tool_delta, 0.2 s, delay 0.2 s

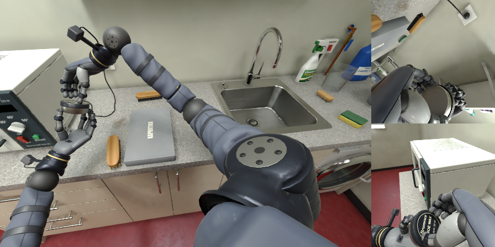R -348 286 419, -31 80 -51, -89 -6 46, 40, tips 15 19 124, 21 74 125, 4 74 126, -12 75 122, -28 77 109. L -363 333 402, 17 -87 47, -34 -50 -80, 62, tips 16 -7 124, 21 -82 126, 4 -86 125, -13 -81 122, -28 -82 109. Camera 565, 0 69 72, 100 0 0

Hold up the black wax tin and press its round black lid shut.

R500500503508504501501t500499500i500500500m500500500r500500500l500500500 L500500501500500500485t500479498i499511499m500507500r501503500l500500500
